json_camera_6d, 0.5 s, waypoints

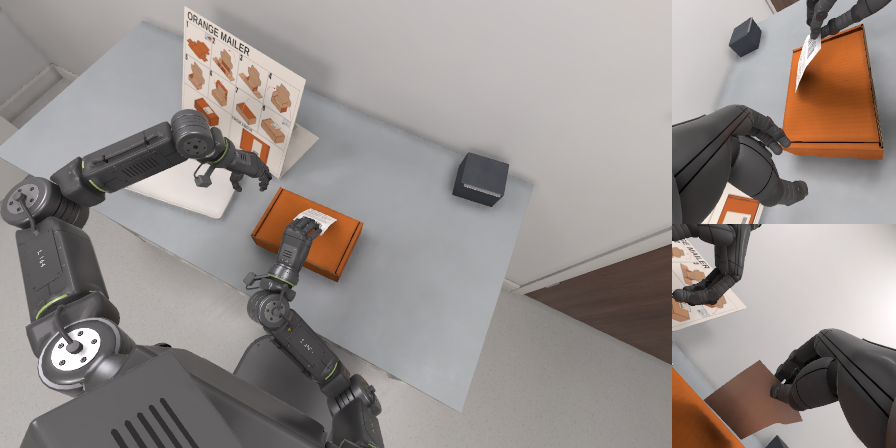R -65 3 738, 41 -45 79, 9 -84 -53, 0, tips 12 35 104, 17 45 105, 3 43 105, -10 40 101, -23 41 92. L -205 -88 785, -18 46 87, -96 12 -26, 40, tips 12 -13 104, 17 -65 105, 4 -65 105, -11 -66 102, -23 -68 92. Base. Camera 851, 2 -39 -92
{"right": {"position": [-0.065, 0.003, 0.738], "rotation": [-0.909, -0.289, 0.301, 0.094, -0.844, -0.528], "gripper": 0.000, "thumb": [0.012, 0.035, 0.104], "index": [0.017, 0.045, 0.105], "middle": [0.003, 0.043, 0.105], "ring": [-0.010, 0.040, 0.101], "little": [-0.023, 0.041, 0.092]}, "left": {"position": [-0.205, -0.088, 0.785], "rotation": [0.224, 0.880, -0.419, -0.958, 0.119, -0.261], "gripper": 0.040, "thumb": [0.012, -0.013, 0.104], "index": [0.017, -0.065, 0.105], "middle": [0.004, -0.065, 0.105], "ring": [-0.011, -0.066, 0.102], "little": [-0.023, -0.068, 0.092]}, "base": [0.000, 0.000, 0.000]}

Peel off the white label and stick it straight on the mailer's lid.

{"right": {"position": [-0.065, 0.004, 0.745], "rotation": [-0.905, -0.295, 0.308, 0.096, -0.844, -0.527], "gripper": 0.000, "thumb": [0.011, 0.047, 0.100], "index": [0.017, 0.037, 0.102], "middle": [0.003, 0.039, 0.103], "ring": [-0.010, 0.040, 0.101], "little": [-0.023, 0.041, 0.092]}, "left": {"position": [-0.205, -0.088, 0.785], "rotation": [0.224, 0.880, -0.418, -0.957, 0.118, -0.263], "gripper": 0.040, "thumb": [0.012, -0.013, 0.104], "index": [0.017, -0.066, 0.106], "middle": [0.004, -0.066, 0.105], "ring": [-0.011, -0.066, 0.102], "little": [-0.023, -0.068, 0.092]}, "base": [0.000, 0.000, 0.000]}
